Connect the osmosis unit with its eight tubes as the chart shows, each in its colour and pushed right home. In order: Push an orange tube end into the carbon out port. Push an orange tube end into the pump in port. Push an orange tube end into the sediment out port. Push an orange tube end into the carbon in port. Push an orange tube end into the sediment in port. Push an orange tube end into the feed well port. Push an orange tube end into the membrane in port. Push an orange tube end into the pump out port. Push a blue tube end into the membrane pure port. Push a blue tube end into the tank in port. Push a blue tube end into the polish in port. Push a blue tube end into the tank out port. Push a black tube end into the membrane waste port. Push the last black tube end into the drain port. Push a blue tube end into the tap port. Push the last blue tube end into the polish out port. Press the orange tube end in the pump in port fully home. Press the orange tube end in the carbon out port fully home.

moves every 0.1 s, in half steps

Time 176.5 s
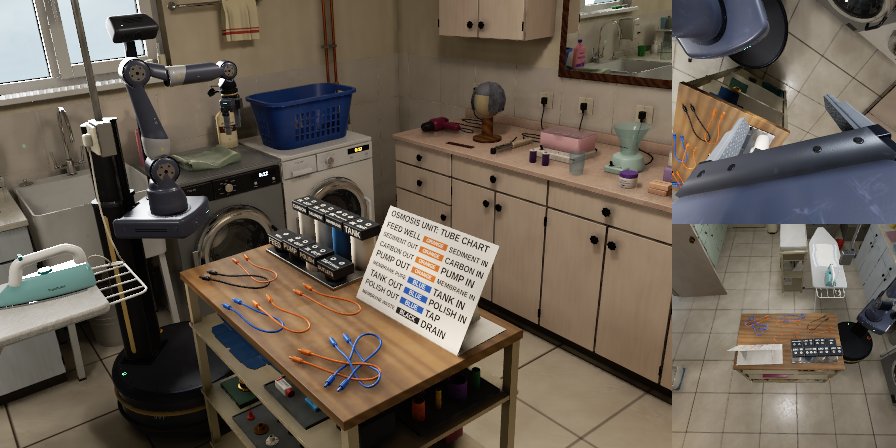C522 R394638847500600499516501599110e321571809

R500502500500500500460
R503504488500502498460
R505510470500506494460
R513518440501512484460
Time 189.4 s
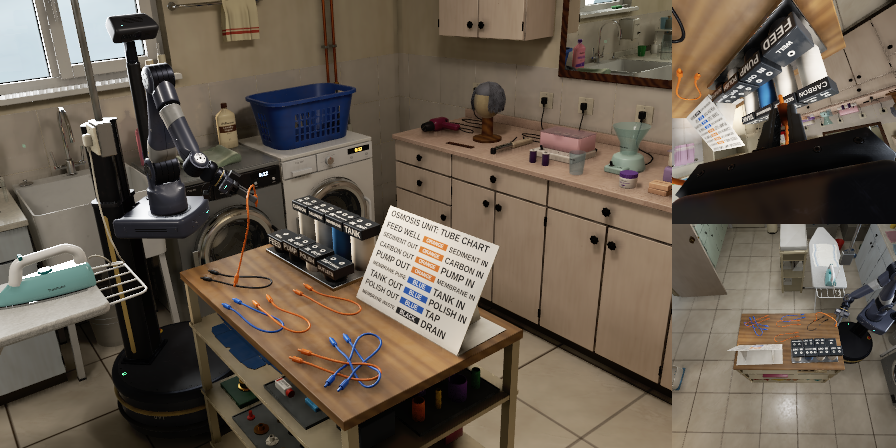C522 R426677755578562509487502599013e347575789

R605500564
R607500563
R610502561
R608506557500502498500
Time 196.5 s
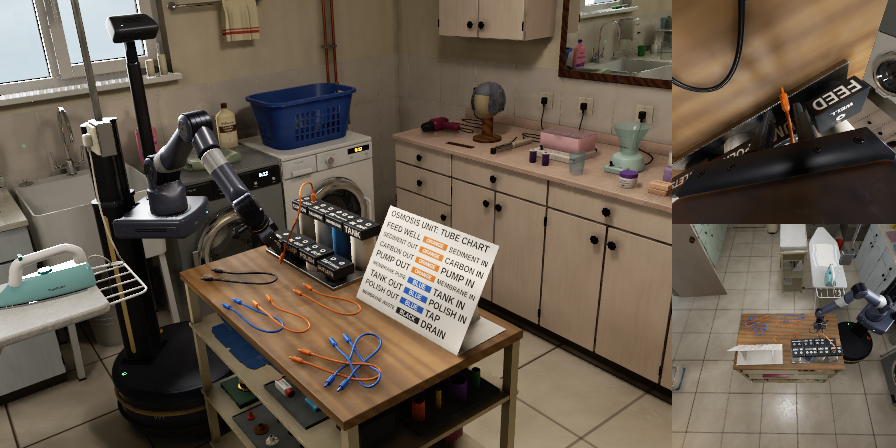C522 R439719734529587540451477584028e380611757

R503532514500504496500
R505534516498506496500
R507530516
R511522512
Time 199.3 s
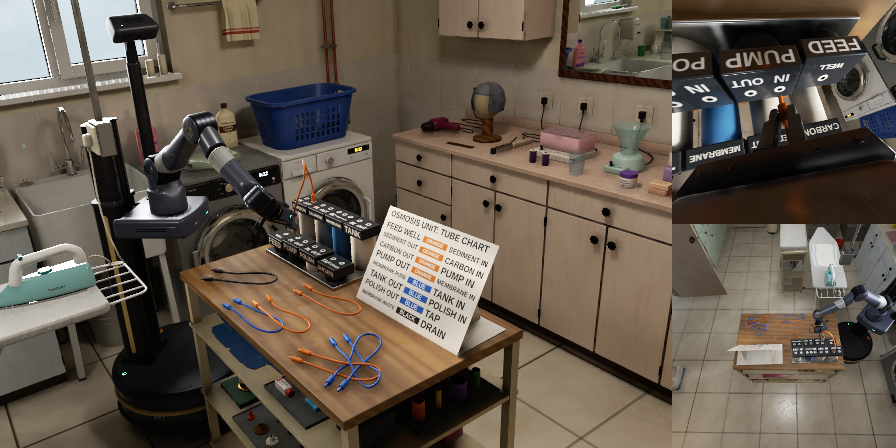C522 R455702746539569561417499555012e383613758

R513512523
R504508510
hold
hold
hold
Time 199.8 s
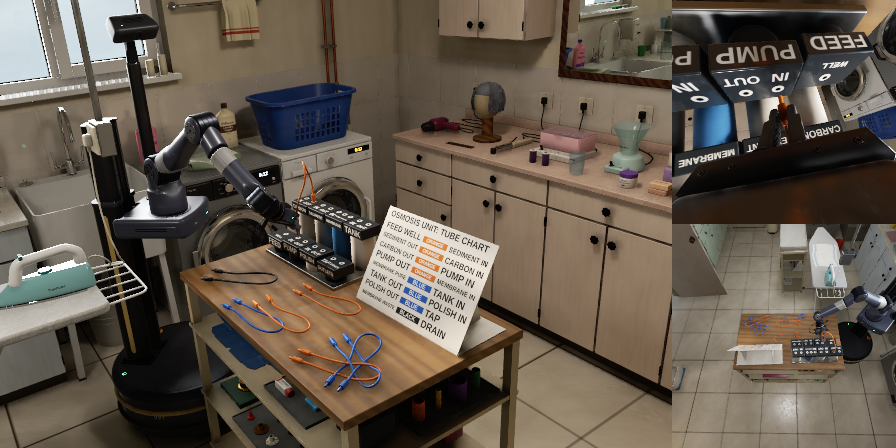C522 R456704748540569561417499555012e385614759

R500506500
R500512500
R500518500
R500518500
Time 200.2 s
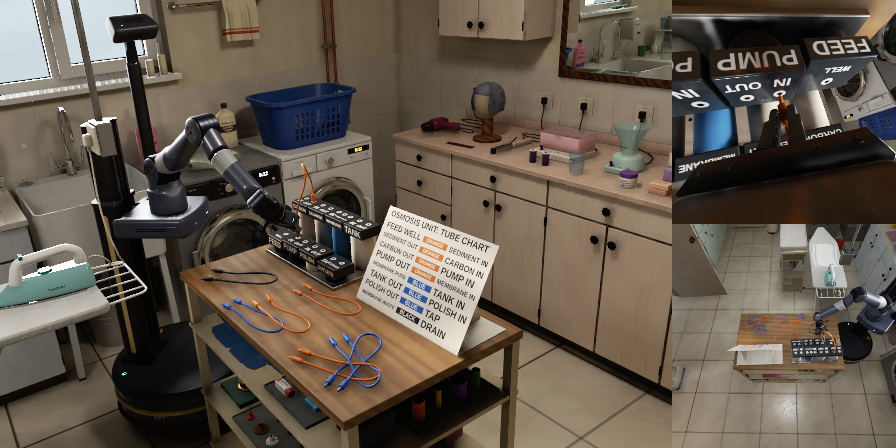C522 R456706748540569561417499555012e385615759

R500514500
R498510502
hold
R500504500
hold
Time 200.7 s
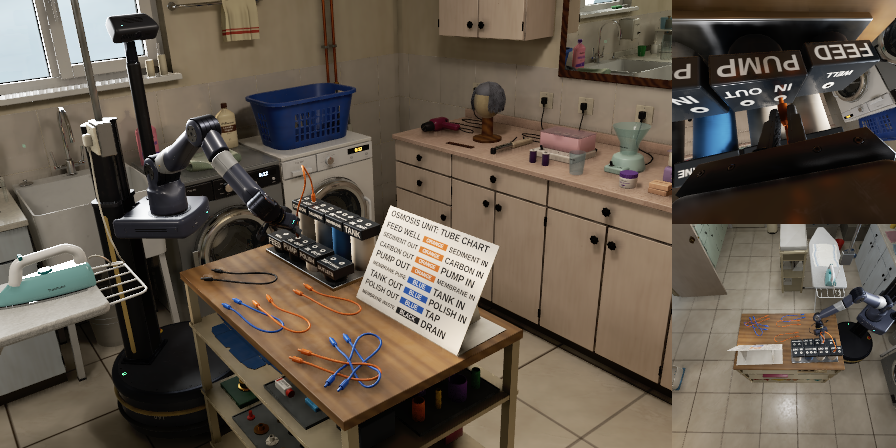C522 R456707748540568561417499555012e386616758

hold
R500512500
R500520500
R500522500
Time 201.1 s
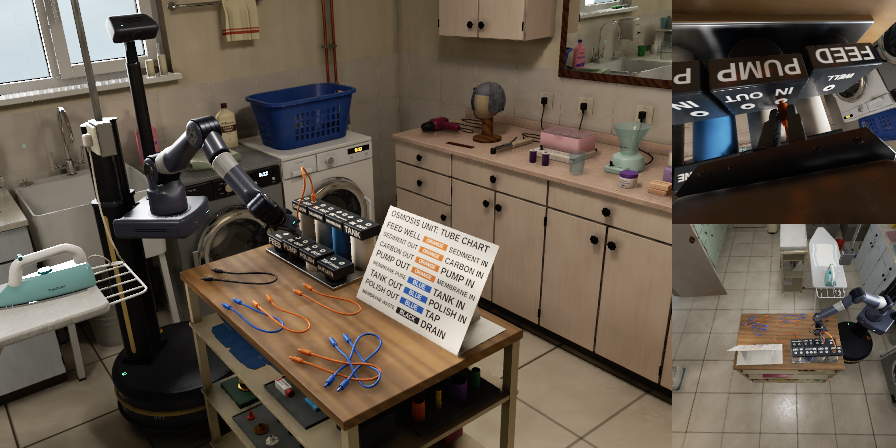C522 R456709748540568562416499555012e386617758

R500522500498500500500
hold
hold
R500506500
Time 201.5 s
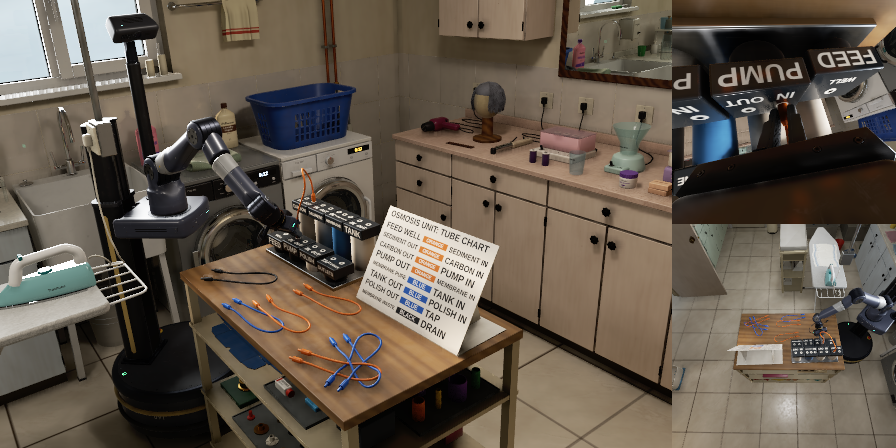C522 R456710748540568562416499555012e386618757

R500502500
R500500500
R500498500
hold
hold
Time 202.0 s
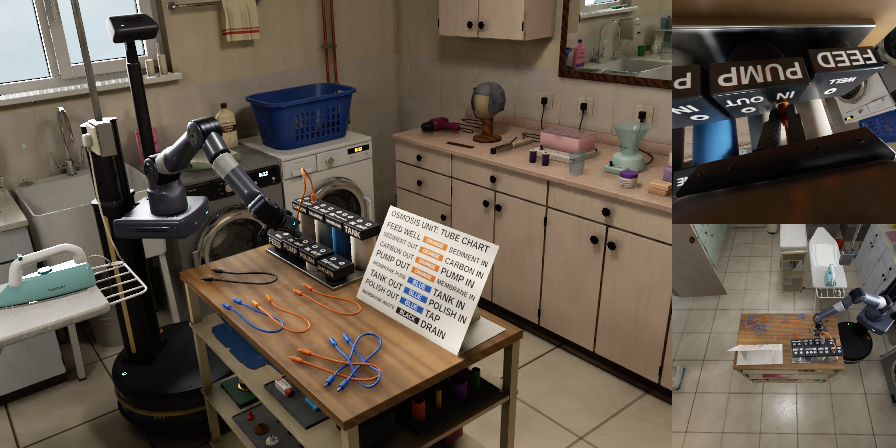C522 R456710748539569561416499555012e386617758

R498496500500500498516
hold
hold
hold
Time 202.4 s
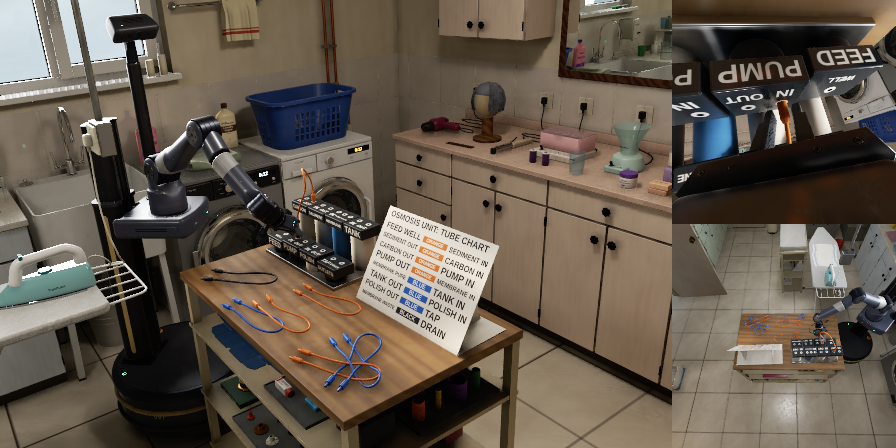C522 R456709748540569561416500555028e386617758

R500504500
hold
R496500496
R490496490
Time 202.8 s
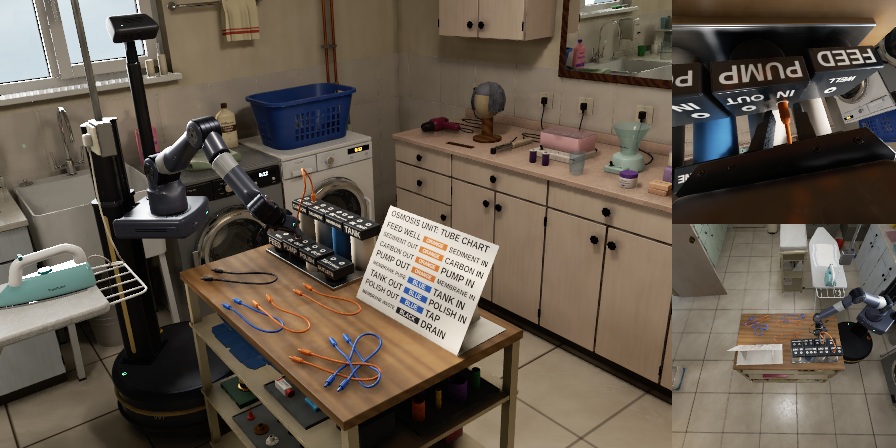C522 R456709747540569561416500555028e386617758

R479488473
R464478454500500502500
R442470448498502508500
R420464453493506518500
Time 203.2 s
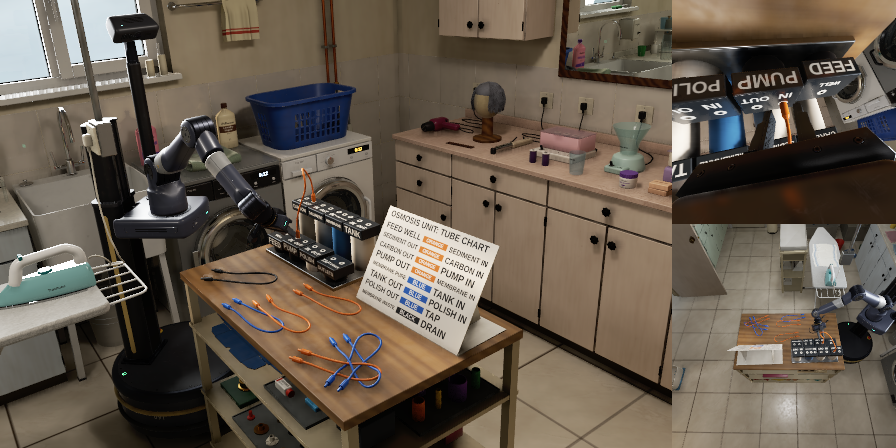C522 R450706740539569561417499555028e381615755

R403464468487510527500
R391466483482514537500
R382468493482516543500
R384470499482516545500
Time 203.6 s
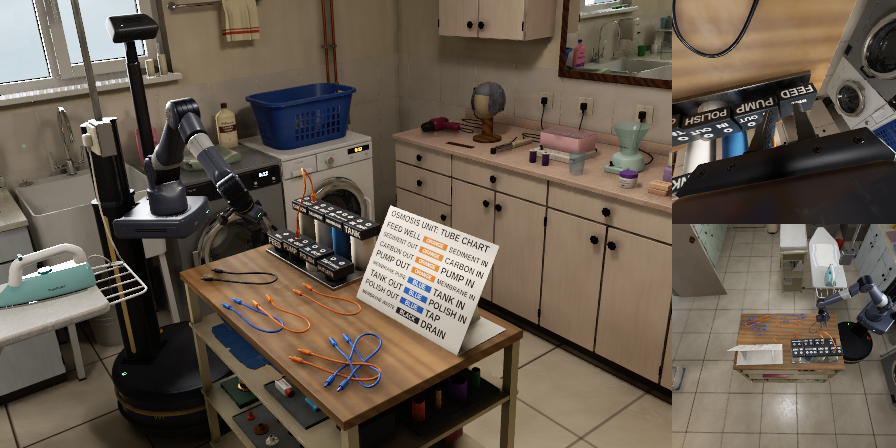C522 R425697734524584548425485565028e369599760

R382470501480514547500
R378470503480516549500
R378472503480516547500
R376472503480516547500
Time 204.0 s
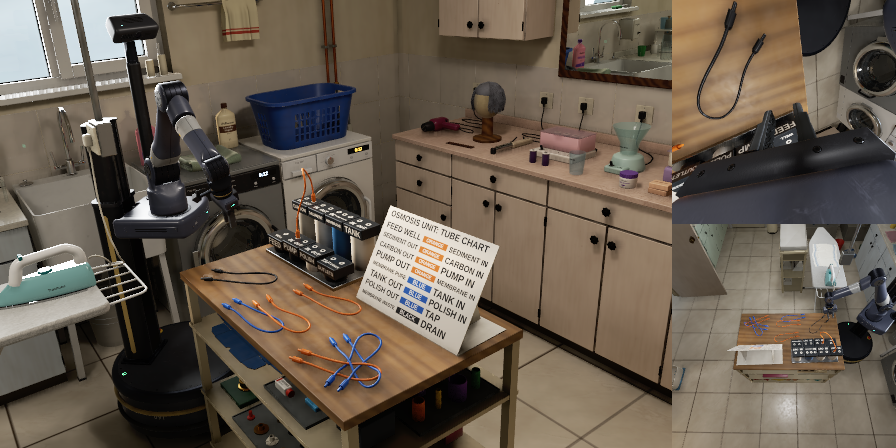C522 R398690734498594533442472577028e360587771

R380472503480516547500
R380472503480516549500
R378472503480516549500
R384474503480516547500
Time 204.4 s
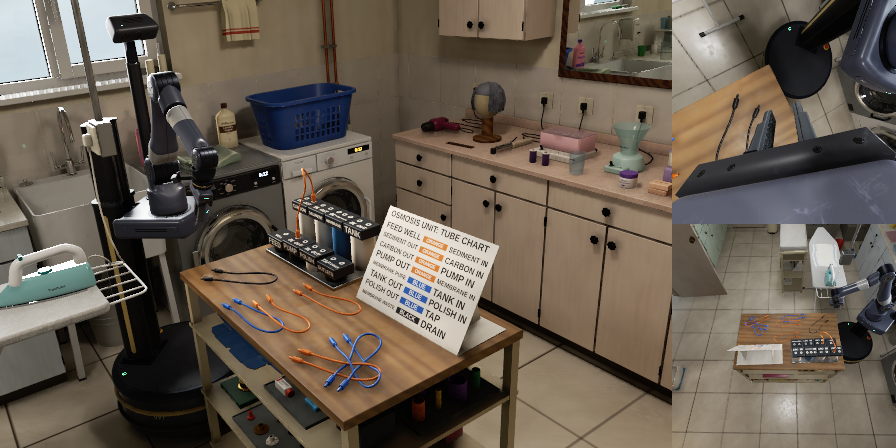C522 R372683735468592521464467587028e352581779

R404478504484512539500
R434484503489508526500
R462492500493504516500
hold
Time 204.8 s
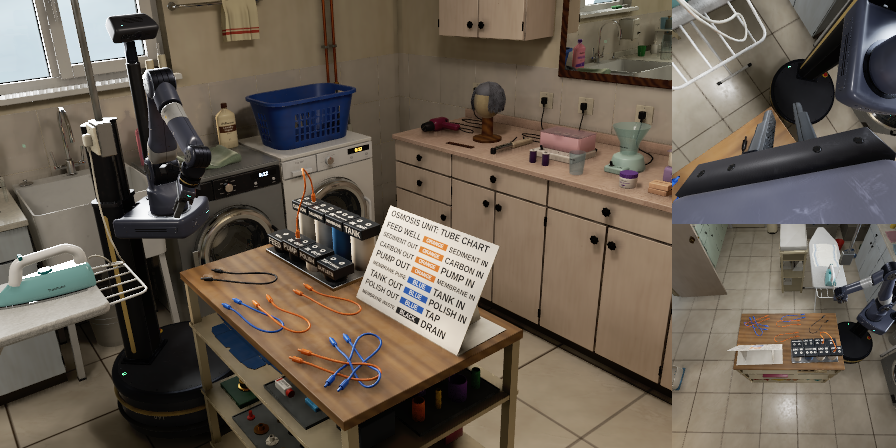C522 R356679736451586516477470592028e349578782

R498502500
hold
hold
B500501499
B501504497
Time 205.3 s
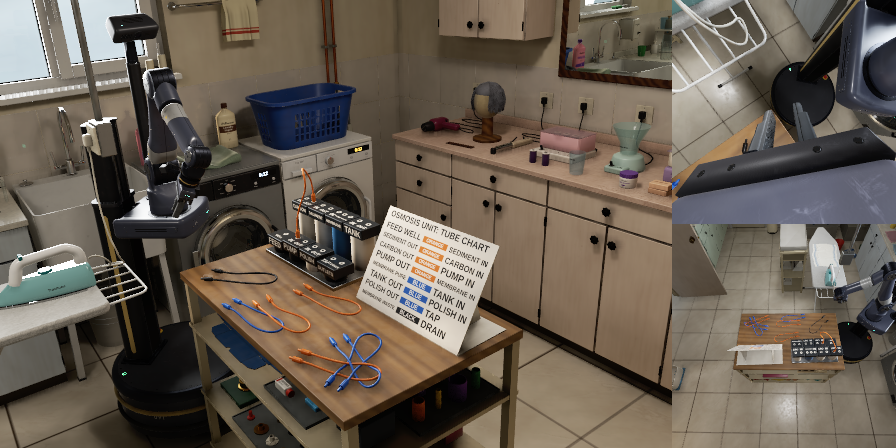C522 R356679736450585516477469592028e349578782

B503508493
B504512488
B505516484
B506520481
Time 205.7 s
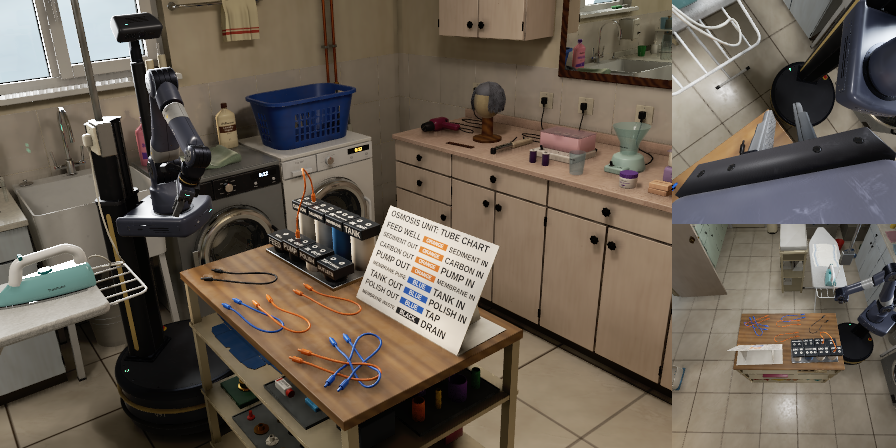C522 R355679739451585518480469593028e350578786

B508523478
B509527474
B510531470
B512535466
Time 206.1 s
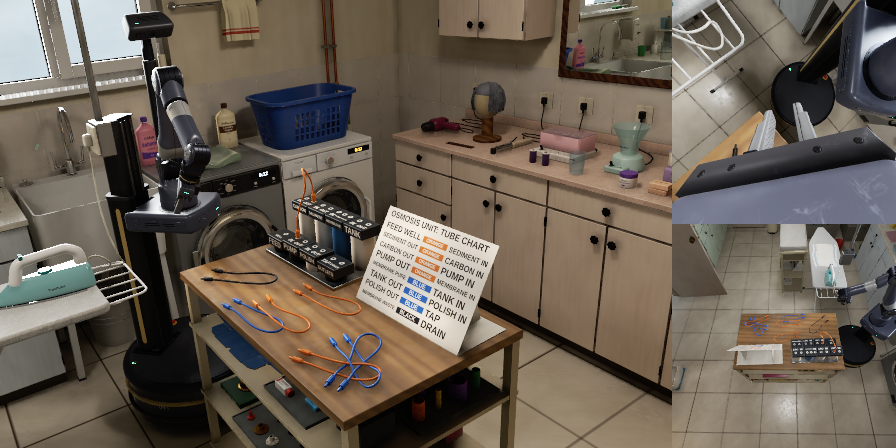C522 R355679747452585521487469594028e354578794

B513539463
B515542460
B515544457
B517547454
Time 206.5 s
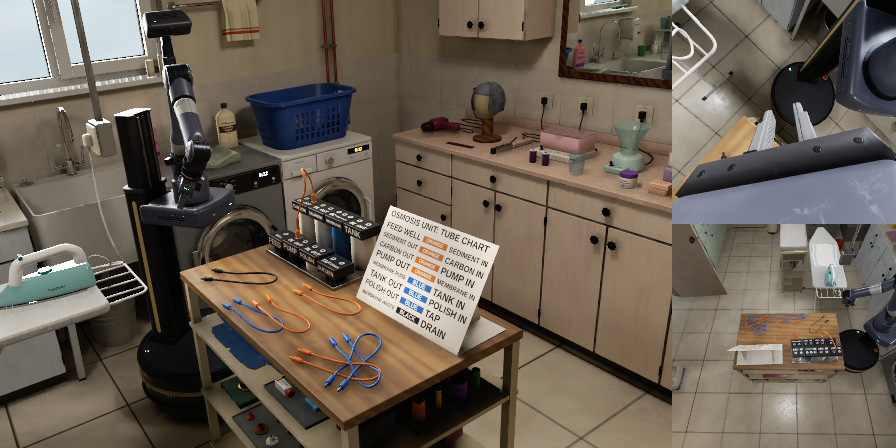C522 R356679759455585527499469595028e360578806

B518550452
B519553449
B520555446
B521557444
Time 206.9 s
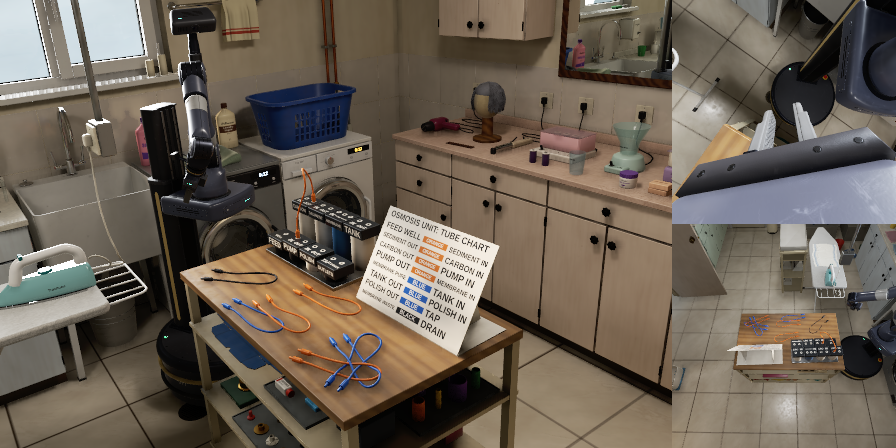C522 R359679774460585534514469594028e371578820

B522560442
B522563439
B523564438
B524564438
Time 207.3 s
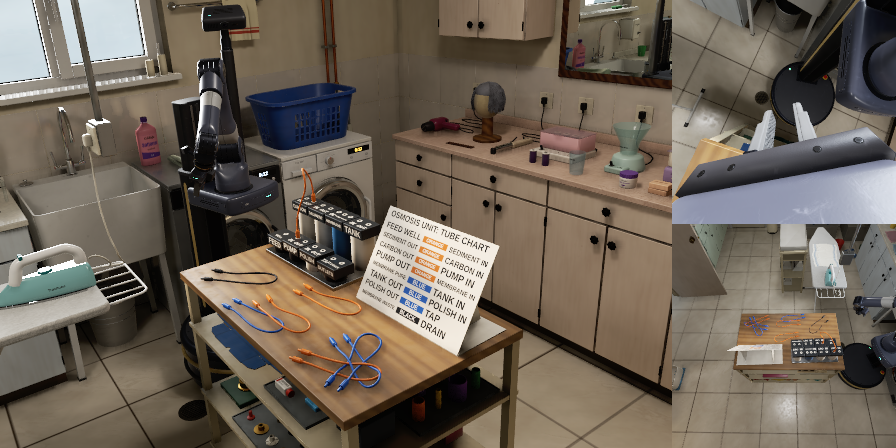C522 R366679792467585540531469590028e386578834

B525566436
B526569433
B525567434
B526570431
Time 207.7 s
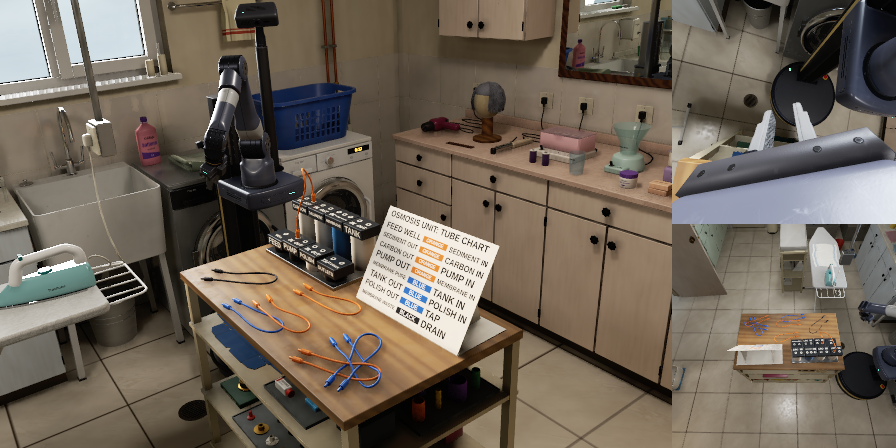C522 R377679809476585546549469582028e405578846

B526570432
B526569432
B526570432
B525568434
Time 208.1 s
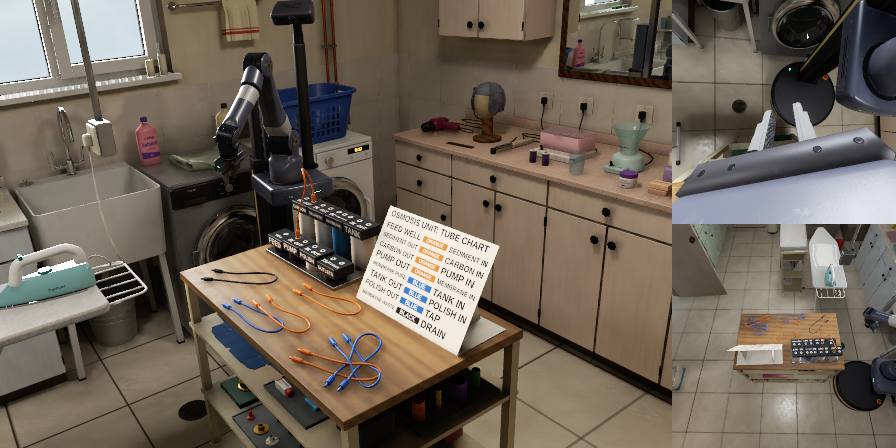C522 R392679824486585550565469570028e427578855

B526568433
B526569433
B525568435
B525567435
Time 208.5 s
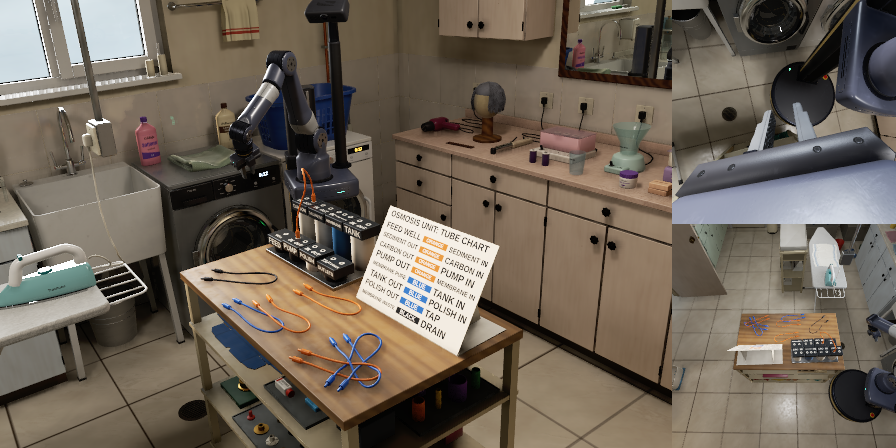C522 R409679835497585552578469555028e450578858

B524564437
B523562439
B522560441
B522560442
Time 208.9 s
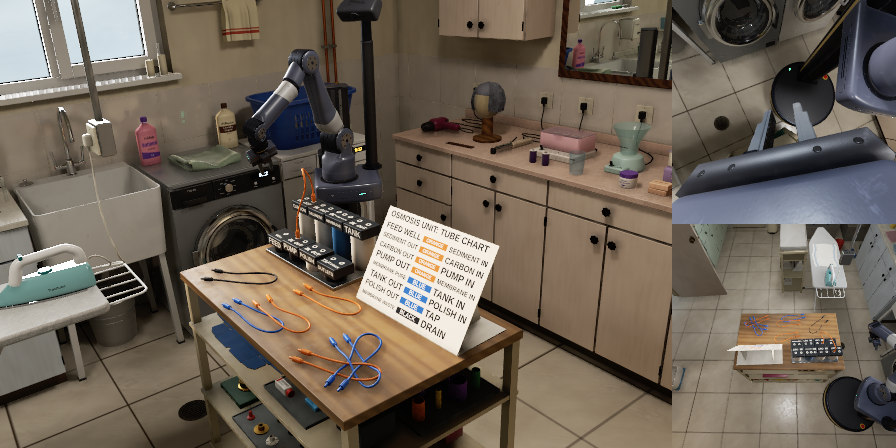C522 R426679842507585552587469539028e471578857

B520557445
B519555447
B519553448
B518551451
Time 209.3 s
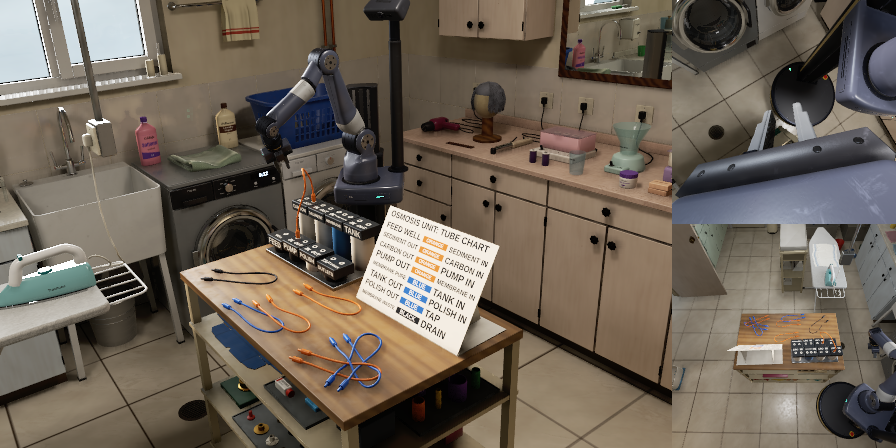C522 R443679846515585550592469524028e489578853

B517547454
B516544457
B514541460
B513538463
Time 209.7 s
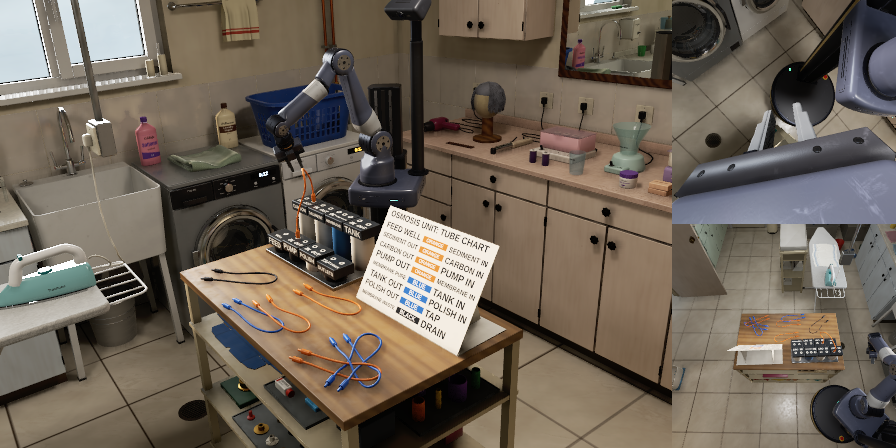C522 R456679846522585548594469512028e503578847

B511534468
B510531470
B509527474
B508523477
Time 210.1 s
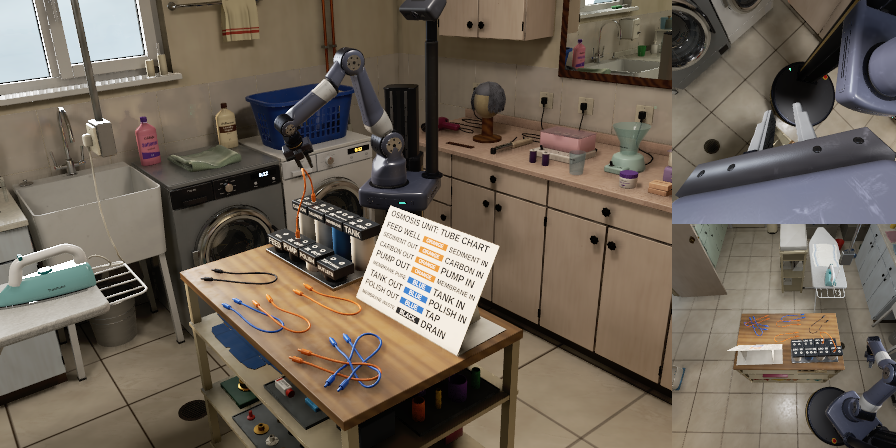C522 R465679846526585546595469503028e512578843

B507520481
B505516485
B503512489
B502507493
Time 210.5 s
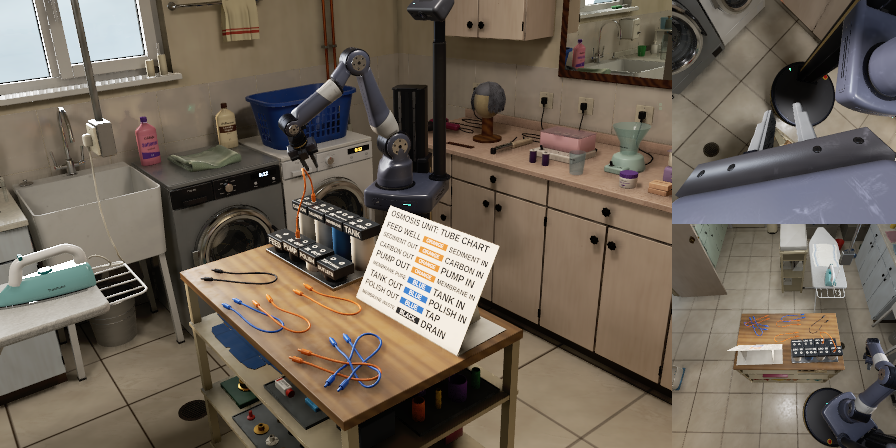C522 R470679845528585544595469499028e517578840

hold
B501502499
B502506498
B503511496
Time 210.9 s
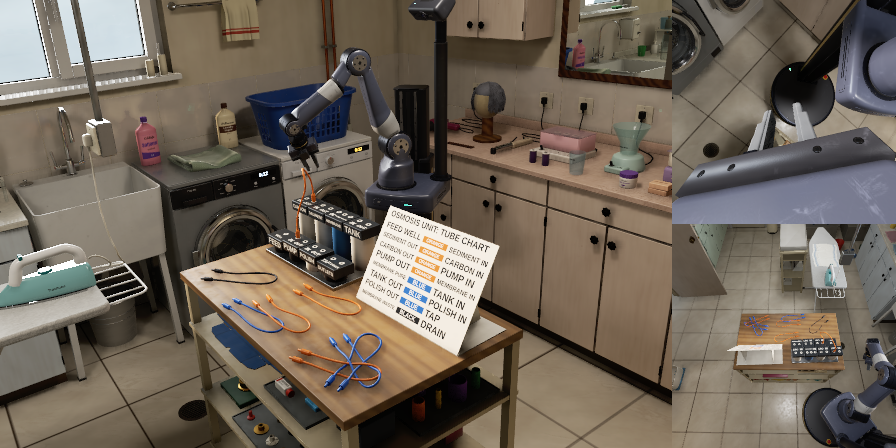C522 R471679845528585544595469498028e518578839

B505515494
B506520493
B508524491
B509529489
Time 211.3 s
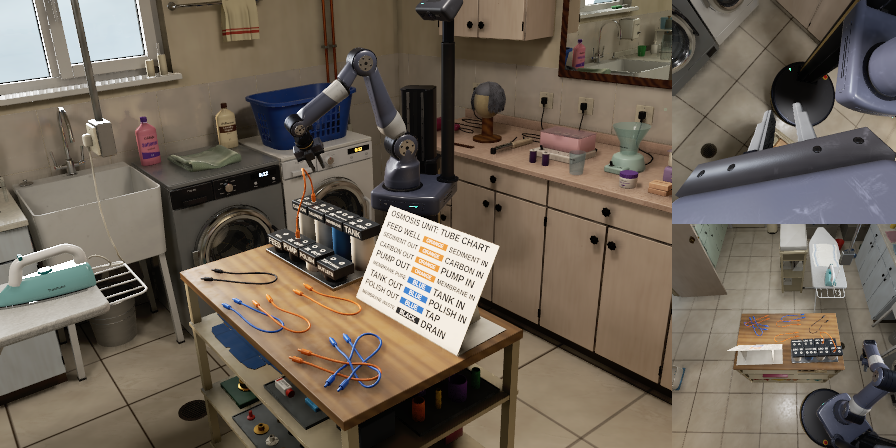C522 R477679841529585543595469496028e524578834

B511534488
B512537487
B514541485
B515544483
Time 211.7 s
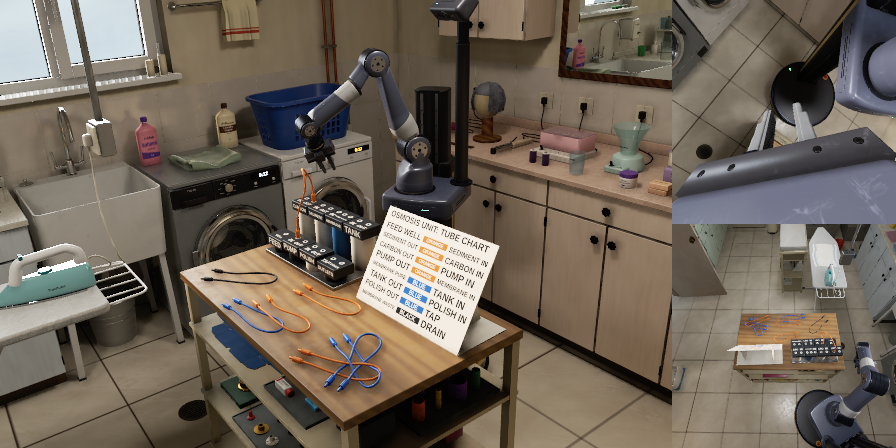C522 R489679832531585542595469492028e535578823

B516548482
B517552481
B518555480
B520558478
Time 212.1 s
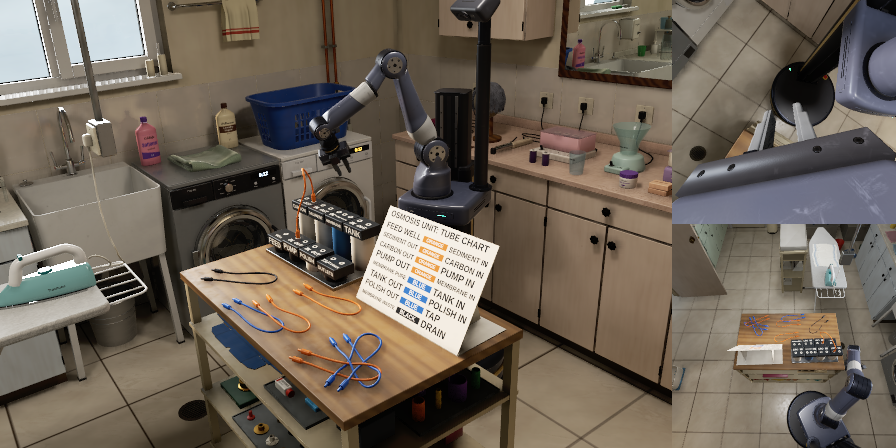C522 R504679820534585540594469486028e550578809

B521561477
B521563477
B521564476
B523567475
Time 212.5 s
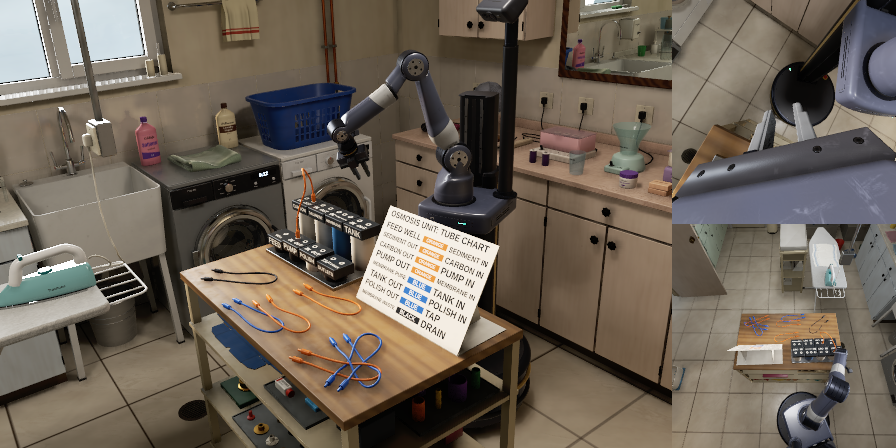C522 R522679804536585538593469479028e567578789

B523569475
B523568475
B523569474
B524569474
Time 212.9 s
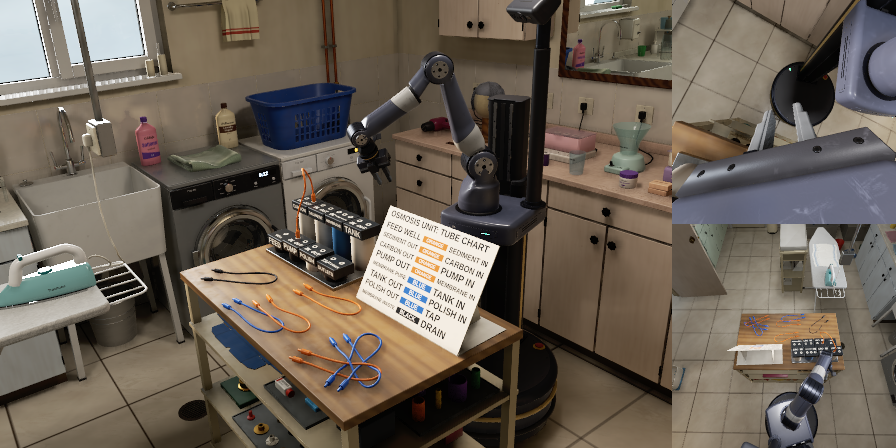C522 R541679784539585535591469472028e584578766

B523569474
B523569474
B524570474
B523568475
